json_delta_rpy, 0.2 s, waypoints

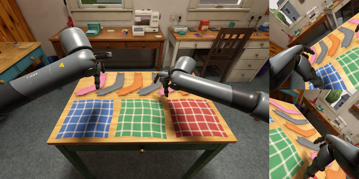R 653 -205 231, 3 -1 -100, 97 23 3, 71, tips 17 -13 122, 29 105 124, 6 44 75, -13 41 67. L 606 111 353, 0 0 -100, -100 0 0, 71, tips 17 13 122, 29 -105 124, 6 -44 75, -13 -40 67. Base. Head -5 41. Camera 134 -7 687, 75 -7 -66, -9 -100 0

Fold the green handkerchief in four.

{"right": {"position": {"x": -3.0, "y": 1.9, "z": -3.1}, "rotation": {"roll": 0.3, "pitch": 1.5, "yaw": -1.3}, "thumb": {"thumb_x": -0.1, "thumb_y": 0.3, "thumb_z": 0.1}, "index": {"index_x": 0.1, "index_y": 0.0, "index_z": 0.0}, "middle": {"middle_x": 0.0, "middle_y": 0.1, "middle_z": 0.6}, "ring": {"ring_x": 0.1, "ring_y": 0.0, "ring_z": -0.1}}, "left": {"position": {"x": 0.1, "y": 0.0, "z": 0.6}, "thumb": {"thumb_x": 0.0, "thumb_y": -0.3, "thumb_z": 0.1}, "index": {"index_x": 0.1, "index_y": -0.1, "index_z": 0.0}, "middle": {"middle_x": 0.0, "middle_y": -0.1, "middle_z": 0.6}, "ring": {"ring_x": 0.2, "ring_y": 0.3, "ring_z": 0.0}}}
